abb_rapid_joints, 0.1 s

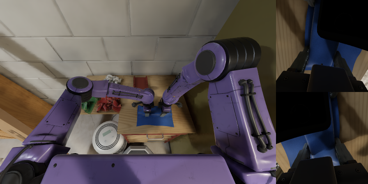R joints 129 -8 5 115 24 -16 -96, 418 -180 867, 0 6 -100, 100 0 0, 64. L joints 88 5 66 88 -70 -74 14, 419 -67 869, 0 -5 -100, -100 1 0, 65. Torso joints 823. Base. Head 0 54. Camera 122 0 1529, 58 0 -81, 0 -100 0
T_ROB_R: MoveAbsJ [128.6,-8.4,4.7,114.7,24.4,-16.0,-96.1], vmax, fine, tool0;
T_ROB_R: g_MoveTo 64.4;
T_ROB_L: MoveAbsJ [88.0,4.8,65.8,88.5,-70.5,-73.7,14.4], vmax, fine, tool0;
T_ROB_L: g_MoveTo 64.6;
Set_torso [822.8];
Set_base [0.0,0.0,0.0];
Set_head [-0.1,54.4];

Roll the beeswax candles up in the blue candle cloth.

T_ROB_R: MoveAbsJ [127.0,-9.0,3.9,110.7,24.7,-18.9,-94.8], vmax, fine, tool0;
T_ROB_R: g_MoveTo 62.0;
T_ROB_L: MoveAbsJ [86.3,4.5,67.0,84.3,-70.0,-74.8,11.3], vmax, fine, tool0;
T_ROB_L: g_MoveTo 63.2;
Set_torso [825.9];
Set_head [-0.1,54.2];
